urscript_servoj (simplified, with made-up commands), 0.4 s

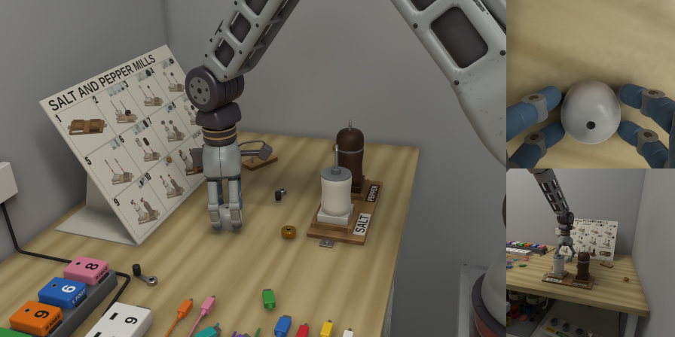R joints 16 34 107 0 39 -127, 807 -146 873, -1 0 -100, -36 93 0, 49, tips 18 -33 147, 18 32 147, -18 32 147, -18 -32 147. Torso joints 381. Base. Camera 435 616 1376, 34 -83 -44, -93 -36 -6
servoj([0.2763, 0.5900, 1.8714, -0.0020, 0.6891, -2.2104])
rq_move(156)
set_thumb([0.018, -0.033, 0.147])
set_index([0.018, 0.032, 0.147])
set_middle([-0.018, 0.032, 0.147])
set_ring([-0.018, -0.032, 0.147])
set_torso([0.381])
set_base([0.000, 0.000, 0.0000])

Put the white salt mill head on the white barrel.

servoj([0.2762, 0.5985, 1.8736, -0.0023, 0.6776, -2.2101])
rq_move(209)
set_thumb([0.018, -0.023, 0.147])
set_index([0.018, 0.023, 0.147])
set_middle([-0.018, 0.027, 0.147])
set_ring([-0.018, -0.026, 0.147])
